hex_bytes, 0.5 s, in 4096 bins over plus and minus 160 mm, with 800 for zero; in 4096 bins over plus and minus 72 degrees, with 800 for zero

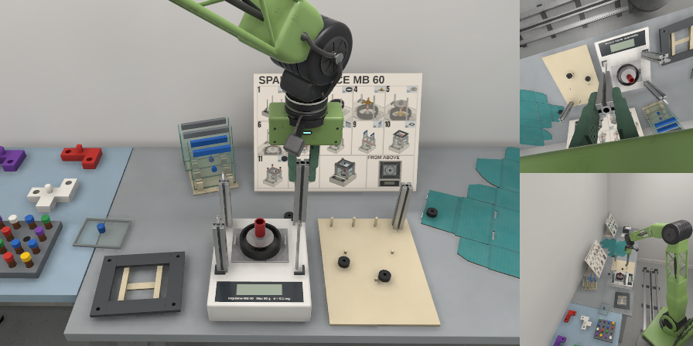R 65 514 605, 0 100 0, -100 0 2, 22. Base. Camera 814, -1 64 77, 100 1 0

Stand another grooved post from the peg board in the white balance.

801800AF3800800800E32800800800
